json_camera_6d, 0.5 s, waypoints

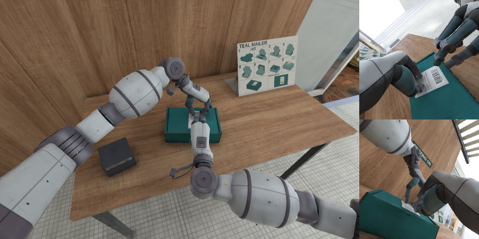R 75 26 688, 8 -27 96, 6 -96 -28, 10, tips 21 36 153, 23 80 155, 9 54 93. L 85 -31 777, 1 68 74, -100 -1 3, 17, tips 22 -41 151, 29 -77 153, 6 -80 154. Base. Head 2 48. Camera 1450, 0 -68 -74
{"right": {"position": [0.075, 0.026, 0.688], "rotation": [-0.995, -0.076, 0.061, 0.056, -0.959, -0.277], "gripper": 0.010, "thumb": [0.021, 0.036, 0.153], "index": [0.023, 0.080, 0.155], "middle": [0.009, 0.054, 0.093]}, "left": {"position": [0.085, -0.031, 0.777], "rotation": [-0.029, 0.737, -0.675, -0.999, -0.012, 0.030], "gripper": 0.017, "thumb": [0.022, -0.041, 0.151], "index": [0.029, -0.077, 0.153], "middle": [0.006, -0.080, 0.154]}, "base": [0.000, 0.000, 0.000], "head": [0.041, 0.831]}

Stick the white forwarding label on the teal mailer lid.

{"right": {"position": [0.075, 0.017, 0.680], "rotation": [-0.995, -0.077, 0.060, 0.058, -0.959, -0.276], "gripper": 0.010, "thumb": [0.021, 0.036, 0.153], "index": [0.023, 0.080, 0.155], "middle": [0.009, 0.054, 0.092]}, "left": {"position": [0.085, -0.024, 0.785], "rotation": [-0.029, 0.734, -0.678, -0.999, -0.007, 0.035], "gripper": 0.040, "thumb": [0.021, -0.026, 0.155], "index": [0.030, -0.087, 0.155], "middle": [0.006, -0.085, 0.156]}, "base": [0.000, 0.000, 0.000], "head": [0.041, 0.831]}
